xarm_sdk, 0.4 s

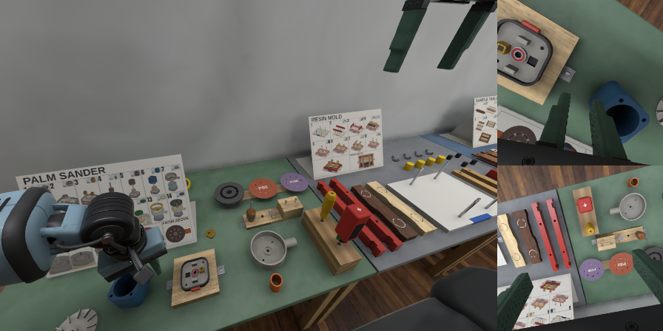R 405 -386 533, 0 0 -100, 0 100 0, 110. L 414 154 104, -1 0 -100, -28 96 0, 23. Base. Head -16 36. Camera 167 -24 567, 77 -22 -59, -28 -96 0
right.set_servo_cartesian([405.0, -385.8, 532.5, 179.9, 0.1, -180.0])
right.set_gripper_position(850)
left.set_servo_cartesian([413.9, 153.7, 103.7, 179.7, -0.3, -163.5])
left.set_gripper_position(177)
base.move(0.0, 0.0, 0.0)
head.move(-16.0, 36.5)

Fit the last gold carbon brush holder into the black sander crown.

right.set_servo_cartesian([404.9, -385.9, 532.5, 180.0, 0.1, -180.0])
left.set_servo_cartesian([408.6, 270.3, 98.4, 179.3, -0.3, -141.8])
left.set_gripper_position(207)
base.move(0.0, 0.1, 0.0)
